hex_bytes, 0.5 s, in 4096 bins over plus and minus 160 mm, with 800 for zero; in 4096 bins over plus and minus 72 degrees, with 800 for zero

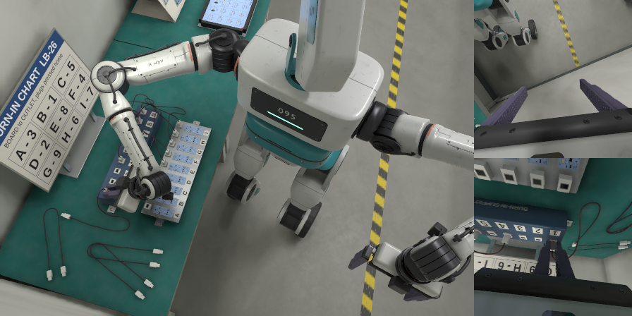R -368 1103 402, -69 70 19, -27 -1 -96, 12. L 352 923 123, 0 100 0, 86 0 -51, 128. Base. Camera 1183, 2 91 42, 100 -2 0

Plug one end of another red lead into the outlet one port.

7FD8037FB800800800FFF800800800800800800000800800800
